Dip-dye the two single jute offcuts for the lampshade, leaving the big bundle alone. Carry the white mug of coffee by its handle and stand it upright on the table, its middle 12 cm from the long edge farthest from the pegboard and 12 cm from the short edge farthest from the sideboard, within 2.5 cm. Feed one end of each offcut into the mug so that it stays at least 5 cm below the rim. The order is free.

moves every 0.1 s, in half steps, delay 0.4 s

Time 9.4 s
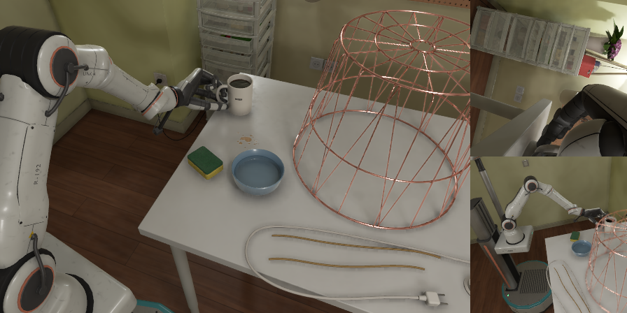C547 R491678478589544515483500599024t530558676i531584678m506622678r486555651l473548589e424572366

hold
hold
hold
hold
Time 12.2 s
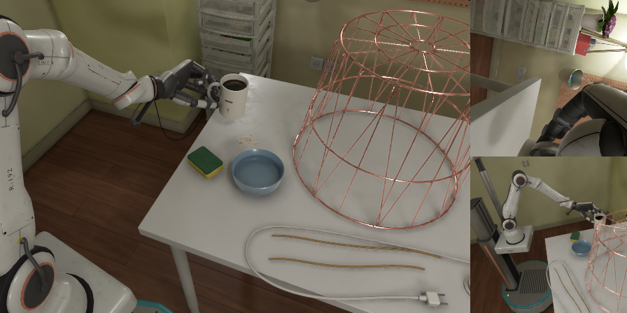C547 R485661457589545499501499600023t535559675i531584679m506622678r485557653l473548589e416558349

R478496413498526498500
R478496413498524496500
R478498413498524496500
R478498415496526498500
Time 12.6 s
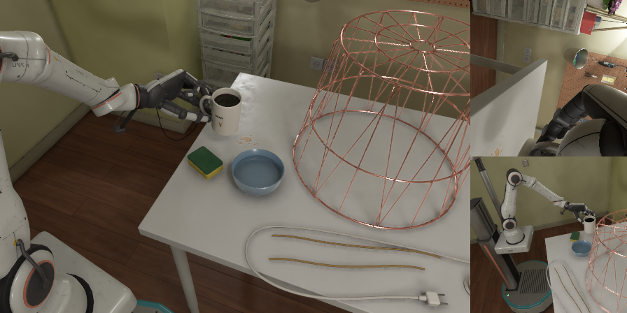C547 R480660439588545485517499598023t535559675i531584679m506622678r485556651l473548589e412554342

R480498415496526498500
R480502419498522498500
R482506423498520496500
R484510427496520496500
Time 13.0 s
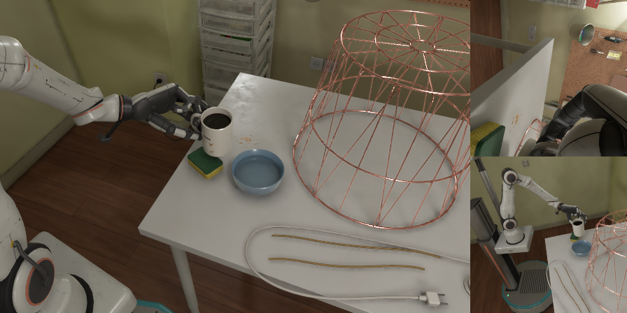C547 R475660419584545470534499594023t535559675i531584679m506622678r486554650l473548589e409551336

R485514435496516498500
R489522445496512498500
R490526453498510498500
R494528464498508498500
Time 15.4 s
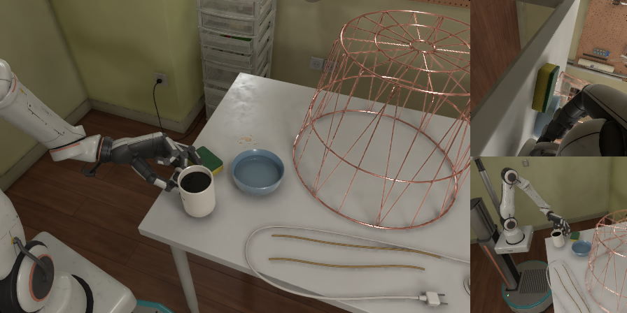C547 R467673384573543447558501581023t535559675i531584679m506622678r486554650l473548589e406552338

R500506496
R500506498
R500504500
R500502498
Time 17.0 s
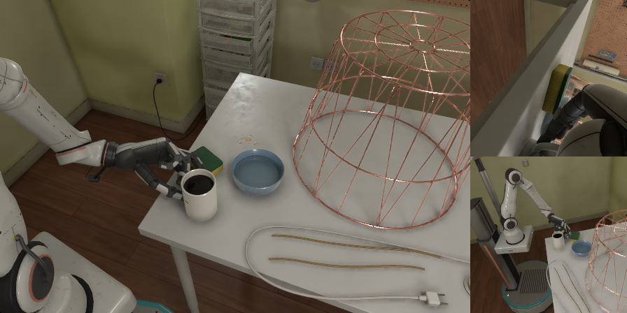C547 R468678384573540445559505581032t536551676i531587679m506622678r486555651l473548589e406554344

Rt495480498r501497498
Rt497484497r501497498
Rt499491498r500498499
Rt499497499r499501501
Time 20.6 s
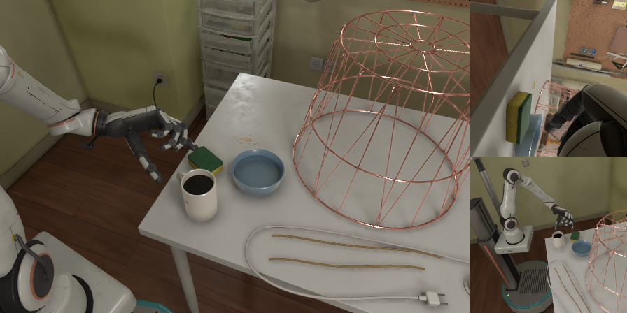C547 R462665402573547450560491580090t525489677i525631681m507570638r487548620l472550588e404553341

R504496496500500502500t500512502i499488502r500501499
R506490496500500506500t500517501i499483501
R512482495499498512500t500513500i500487500
R518472493497496516500t500510500i500490500
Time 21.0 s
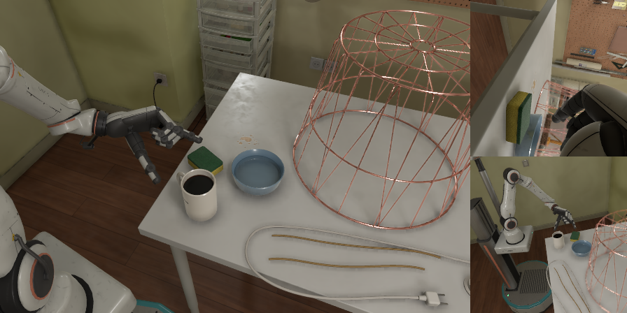C547 R462665402573547450560491580099t521484675i522648676m509561608r486556595l470555585e404553341

R525464489497494522500t500511500i500489500
R531456486496492530500t500514500i500488500
R537452478496488534500t500511500i500489500
R543452472498486534500t500509499i500495500
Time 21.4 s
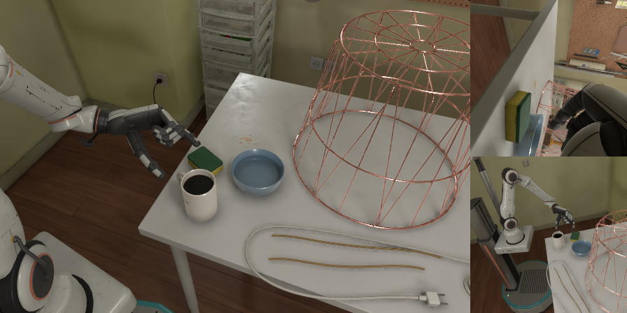C547 R463664402571550450560495580074t521501677i521631678m509562606r486557594l470556584e405552337

R550458464502484530500t500504499i500495497
R556462457507482528500t500503499i500497496
R565470447509482522500t500502498i500499500
R575476444511484517500t500504501i500495500m500500498r500500499l501500499
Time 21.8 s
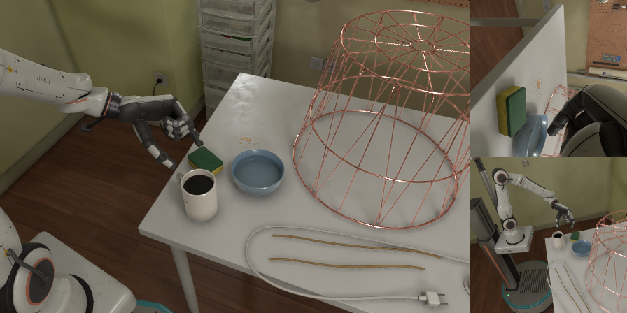C547 R469656399563561452554510584053t521515677i521616678m509562606r486557594l470556584e409547318

R583488444513488511500t500500501i500499499m499500500r499500500l501500500
R589494444516490507500t500501500i500499500
R587500448514496503500t500504500i500498500m500500499r500500499l500500499
R585504452512500503500t500508499i501493499m501500495r500500496l500500496
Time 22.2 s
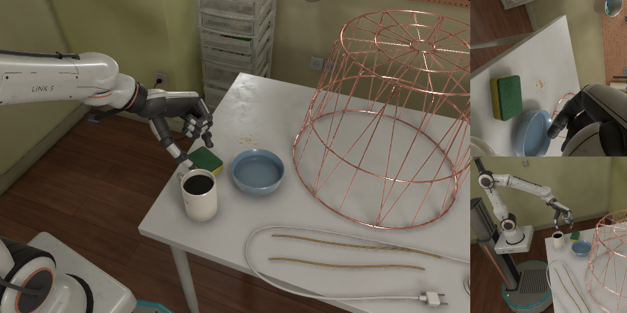C547 R481649390554575462540517590045t522521675i521612675m509562606r486557594l470556584e405546297

R582510456508504504500l501501496
R582514456506508508500t500503500m500500495r500500496l501501496
R582520454501512512500t500492500i499507500m500500504r500500503l500499503
R579524452499512516500t497494498i499508500r500500503l500500502
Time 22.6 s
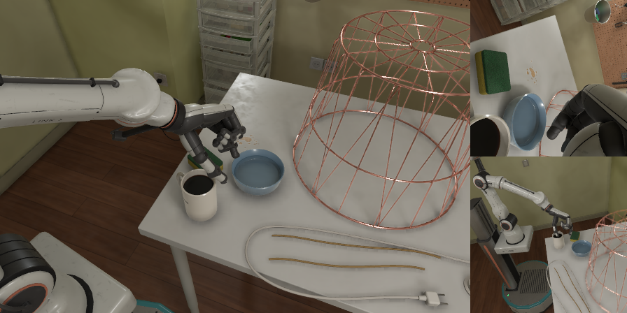C547 R499647379552581474532510594041t522523676i521609676m508562605r486557593l470556584e397547294

R577532452497510518500t498496497m500500505r500500503l500500502
R574538454497508522500t500499498r500501502l501500502
R572542458499504524500t500500499
R570542459505498524500t498501500r500500501
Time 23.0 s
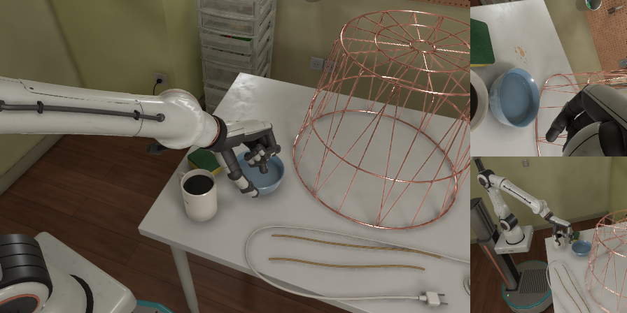C547 R517650370545586475537508593035t522527675i522605674m509562601r486557590l470556580e403546302

R568542459509492524500t500499500
R564542459515488525500t499499500
R558540463519486521500t500499500
R552536463521486519500t501500500
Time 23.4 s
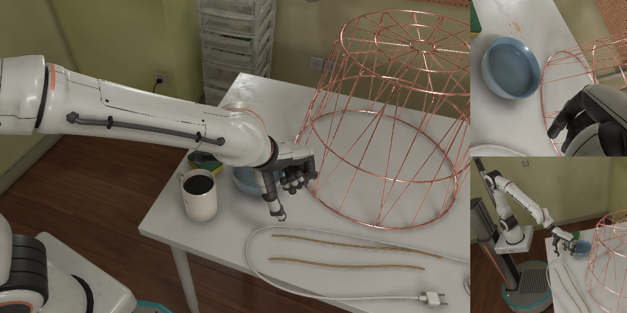C547 R533658360528592472540516590042t520523673i521611674m509562605r486557594l470556584e421547311

R546532464521486517500t501500500
R538524468519488513500
R525518475515490511500
R515512483510494506500
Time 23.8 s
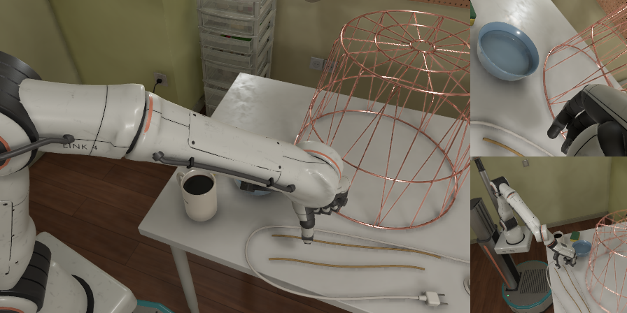C547 R546668352512598483530513595043t519523673i521611674m509562605r486557594l470556584e443553312

R509508488506496504500
R502500496
hold
hold
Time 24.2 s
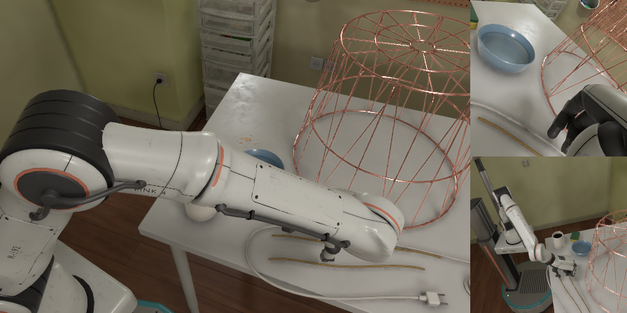C547 R554674346502600498519502598043t520523673i521611674m509562605r486557594l470556584e460563308

hold
hold
R496498502
R494498502
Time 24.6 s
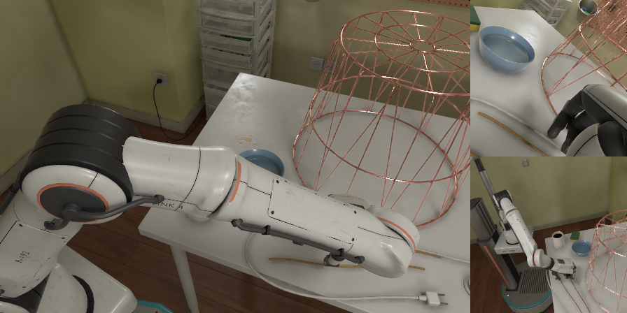C547 R555675345499600500517500598043t520523673i521611674m509562605r486557594l470556584e463565307

hold
hold
hold
R496504500492500502500
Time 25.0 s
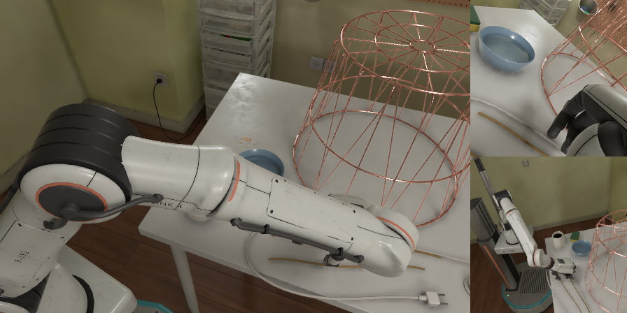C547 R555675345500600500518500598043t520523673i521611674m509562605r486557594l470556584e463565307

R496512500486500501500
R494518500480500503500
R494520500480500503500
R496520500486500501500
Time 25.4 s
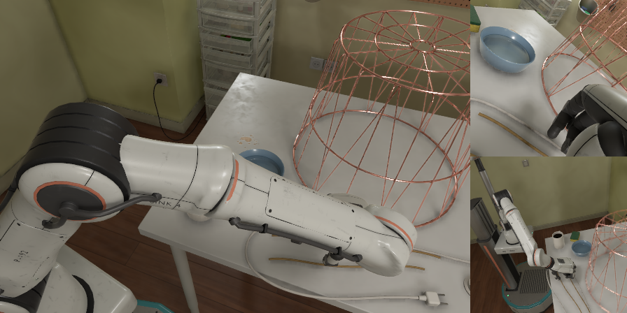C547 R555675345500600500518500598043t520523673i521611674m509562605r486557594l470556584e462565307

R496518498
R496514494
R497508490
R495504484
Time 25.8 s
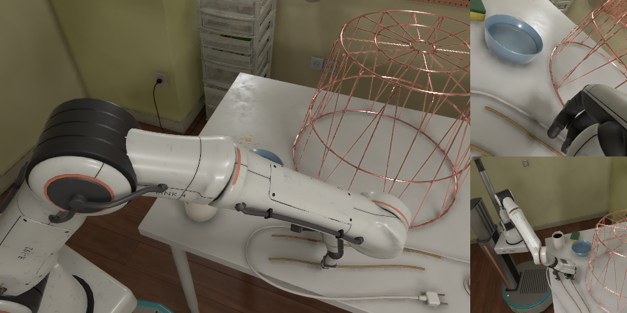C547 R554679344497599487518513598043t520523673i521611674m509562605r486557594l470556584e463565310

R493504478
R491504474
R491502472
R493502472
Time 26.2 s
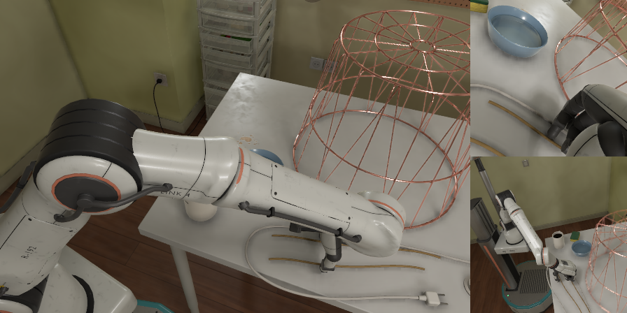C547 R554682343497599485518515597043t520523673i521611674m509562605r486557594l470556584e464566311

R493502474i501498500
R493502476i501498501
R491502474
R493502478
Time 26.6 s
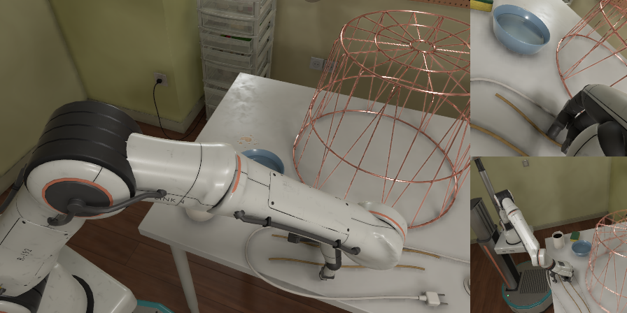C547 R553682338497599486518514597043t520523673i521612674m509562605r486557594l470556584e463565309

R495504484
R496504492i500499500
hold
hold
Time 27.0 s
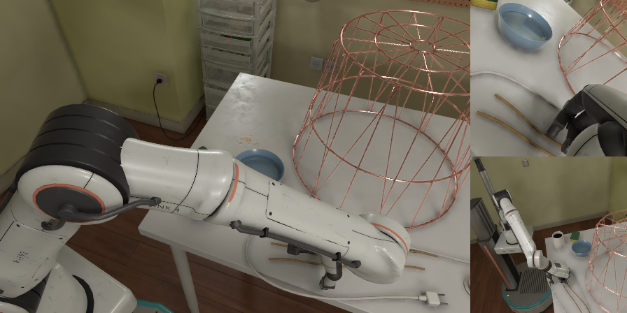C547 R552682333498599486518514597043t520523673i522611675m509562605r486557594l470556584e462564307

R498500502t502500500i500497495
R500498506500498500500t502503495i501492485
R503502514506498498500t502508486i502490483
R505508520512498497500t502511483i502490489
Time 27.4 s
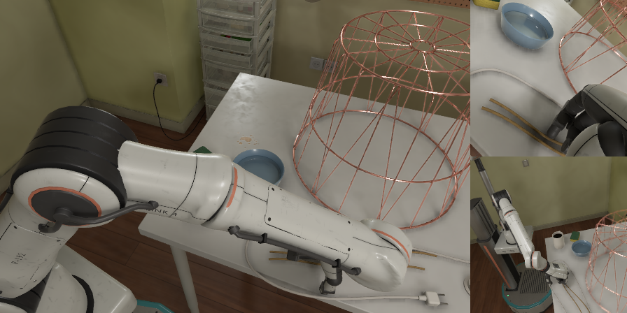C547 R552682331497599486518514597042t520523673i522611675m509562605r486557594l470556584e462564306

R505514522516496497500t501510488i501490496
R505514520516496497500t501509495i500494499
R503518514514498499500t501506499i501495500
R500518508t501504500
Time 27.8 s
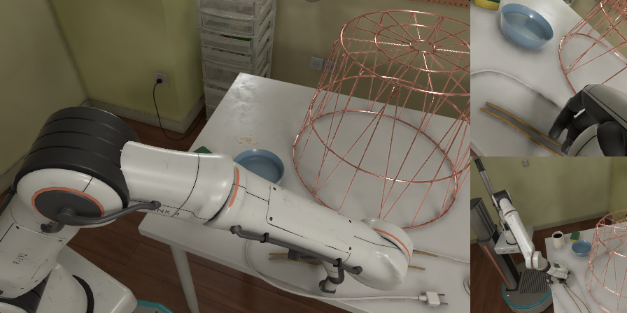C547 R552682333498599488517513598033t522527666i523601660m509562605r486557594l470556584e463565306

R498516504504500498500t500503500i500498500
R498510502t500501499i500497499m500500499r500500499
R498504500t500499500i500499500m500501500r500501500
Rt500499500i500498500r500501500
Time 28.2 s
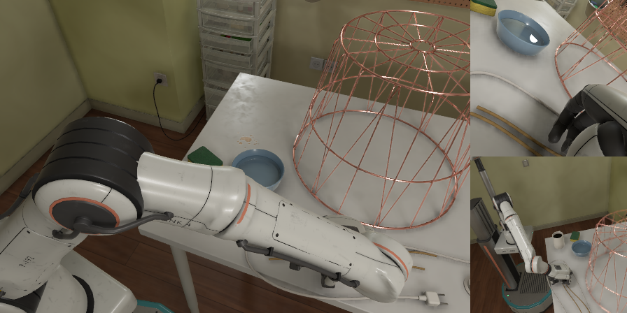C547 R554686337499600498515502599016t524540655i524592656m509562605r486557594l470556584e466568305

Rt501504499i501496499m500500497r500500497l500500498
Rt500502500i499501501m500500501r500499500l500500501
Ri499503501r500500501l500500501
Rt500499501
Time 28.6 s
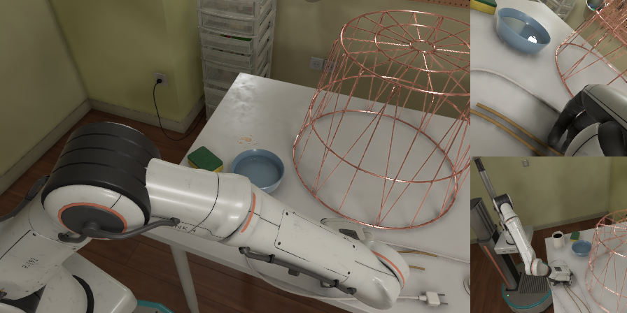C547 R554689338500600500515500599013t524542654i525590656m509562605r486557594l470556584e468569305

R498500500t500504501i500496501
R498502500t500505500i500496501
R498504500t500505500i500495501
Rt500503500i501495501
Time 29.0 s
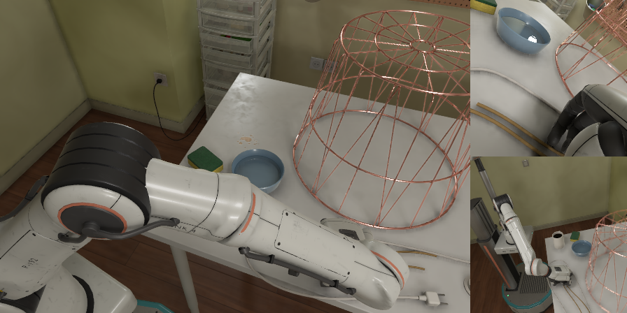C547 R554689338500600500515500599011t524544654i525589656m509562605r486557593l470556585e468569305

Rt500502500
Rt500503500i500496501
Rt500503500i500496501
Rt500504500i500496501
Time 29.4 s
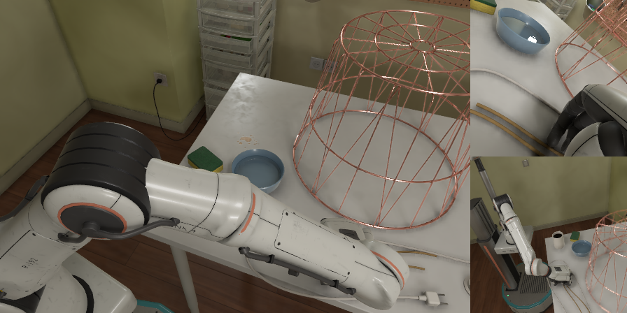C547 R554689338500600500515500599005t524548655i525586656m509562606r486557594l470556585e468569305

Rt500504500i500496501
Rt500504500i500496501
Rt500505499i500496500
Rt500505499i501495500
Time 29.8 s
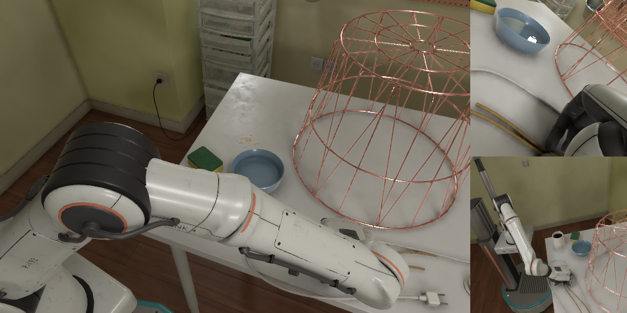C547 R554689338500600500515500599000t524551655i526580656m509562606r486557594l470556585e468569305

Rt500502498i500498499
R496504498t501504497i501496498m500500497r500500497l501500498
R496502498t501505497i501495498m500499495r500500496l501500496
R496496500r500500496
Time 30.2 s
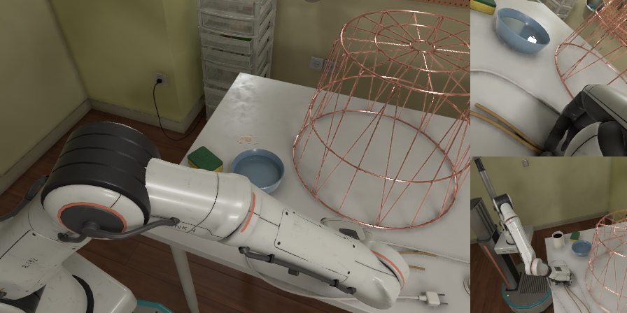C547 R554689338500600500515500599000t524554656i526577657m509562606r486557594l470556585e468569305

R496488500m500500495r500500496l501501496
R494476502498502498500m500500495r500500496l501501496
R492462504496504496500m500500496r500500496
R488452505496504494500m500500496r500501496l500501497
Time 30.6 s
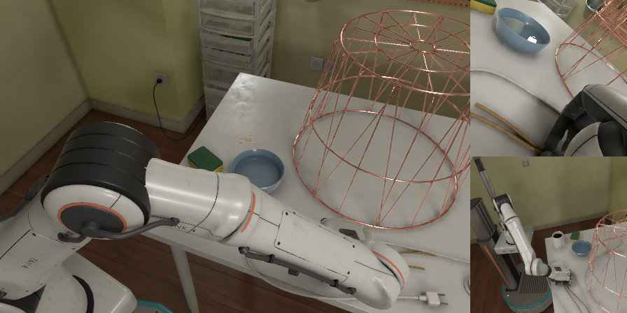C547 R554689338500600500515500599000t525554655i527576657m509562603r486557591l470556583e468569305

R486442507494506494500m500500496r499501497l500501497
R484436509492508494500m500501497r499501497
R477432513490508492500m500501498r499502498l500501498
R471430517489510489500t500506497m500501498
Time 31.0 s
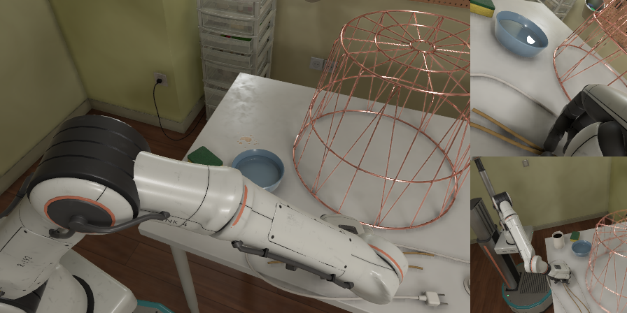C547 R553684338502600499516501599000t525554655i527576657m509561597r486557586l470557578e464566305

R467428518487512487500m500501499r500502499
R459428522487514487500
R451428526487514485500
R445430527487514483500
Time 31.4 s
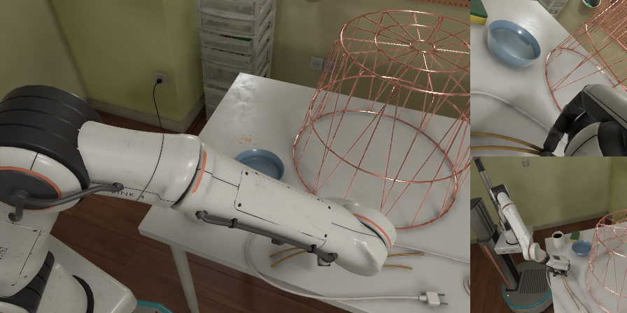C547 R550671340507600493522505598000t525554656i527576657m509562593r486558582l469558575e452558307

R442432529487514483500
R440434529489514483500
R440434529489514481500
R441438527491512482500
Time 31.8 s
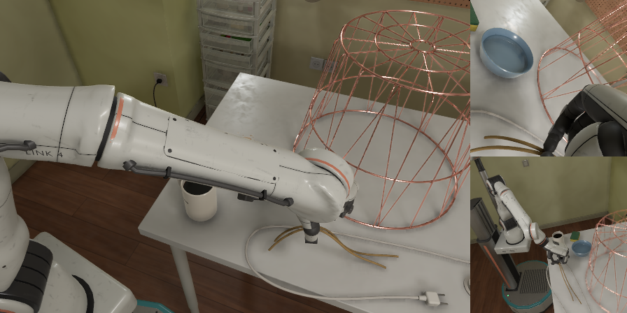C547 R542656344516597483532511594000t524554655i527576657m509563592r486560582l469559574e432549309

R438442529491510482500
R438452529493510482500
R436462531493508482500
R434472531493508484500
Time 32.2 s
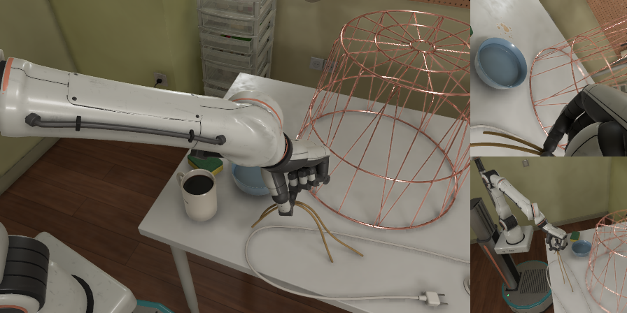C547 R530641350527592472544514589000t524554656i527576657m509563592r486560582l469559574e409546306

R432480531493508484500
R432486531493508484500
R432490531495508484500
R434492531495508484500
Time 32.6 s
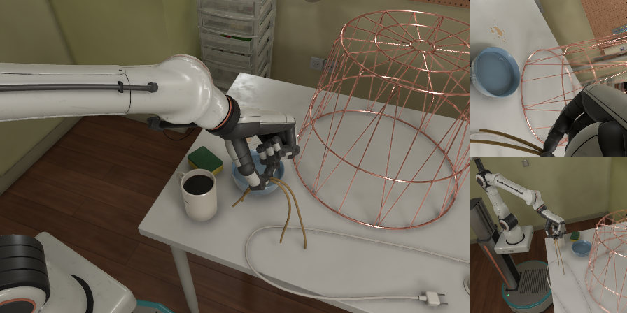C547 R518630356538586465552511585000t524554656i527575657m509563592r486560582l469559574e393547297

R434494531497508486500
R443494527499508486500
R455496522499508488500
R467498516498506492500
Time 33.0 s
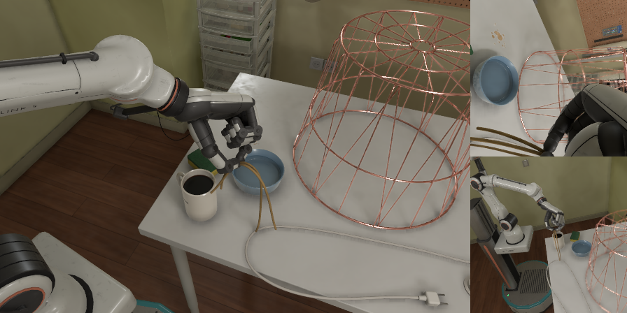C547 R503627362547578459558508581000t524554656i527575657m509563592r486560582l469559574e389550285

R479500513498504496500
R490500505
R496500502
hold
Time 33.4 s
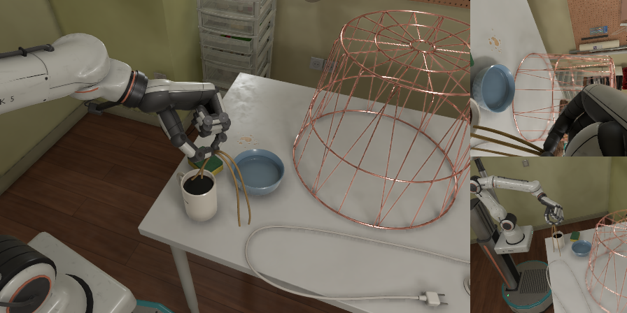C547 R491625368554572456563501578000t524554656i527575657m509563592r486560582l469559574e394551278

hold
hold
hold
hold
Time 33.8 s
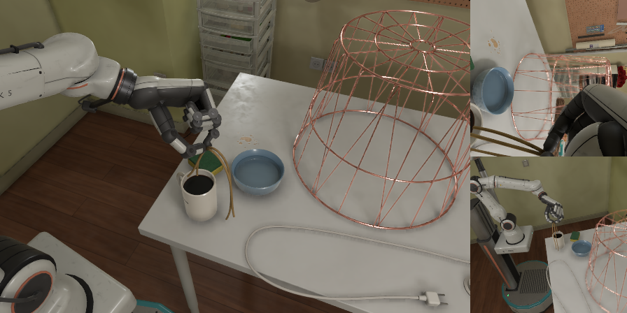C547 R488624370554571455564500577000t524554656i527575657m509563592r486560582l469559574e397550278

R504502498
hold
hold
hold
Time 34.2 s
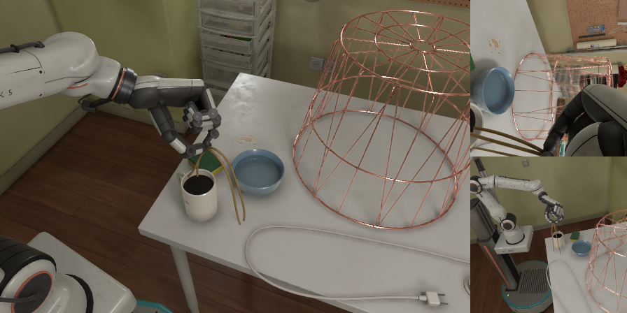C547 R488625370554571454564500577000t524554656i527575657m509563592r486560582l469559574e397550279

hold
R502504498
R506508498
R508516496
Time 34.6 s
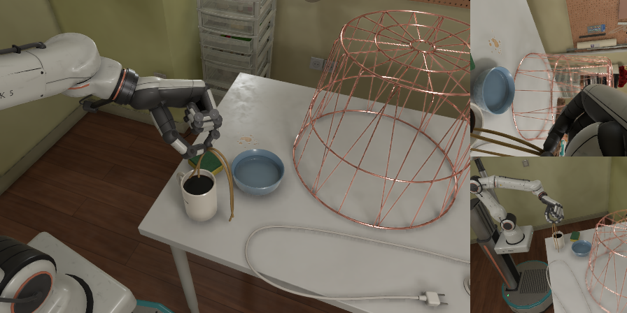C547 R488625370554571454564500577000t524554656i527575657m509563592r486560582l469559574e397550279

R510524497
R508532498
R504536502
R498538506
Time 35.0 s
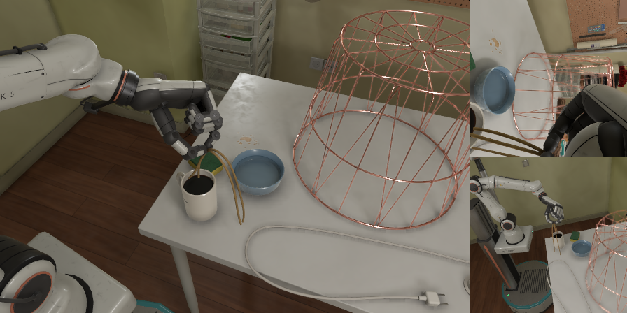C547 R489626370554571454564500577000t524554656i527575657m509563592r486560582l469559574e397550279

R492538506
R488538507
R488538507
R488538509
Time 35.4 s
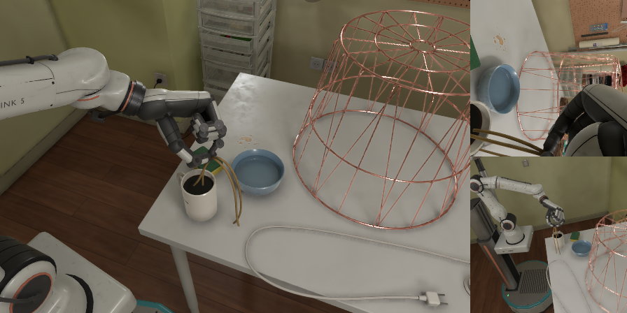C547 R490632369554571454565500576000t524554656i527575657m509563592r486560582l469559574e397549282

R488536509
R488538507
R488538507
R488534507
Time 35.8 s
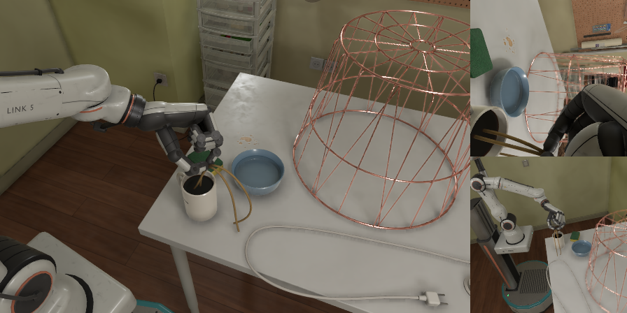C547 R488641371554571454565500576000t524554656i527575657m509563592r486560582l469559574e400548286

R490528505
R494520504
R496512502
R498506500
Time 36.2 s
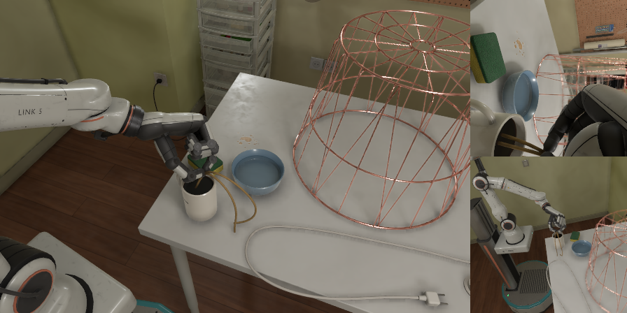C547 R485649373554571454564500576000t524554656i527575657m509563592r486560582l469559574e403547291

hold
hold
hold
hold
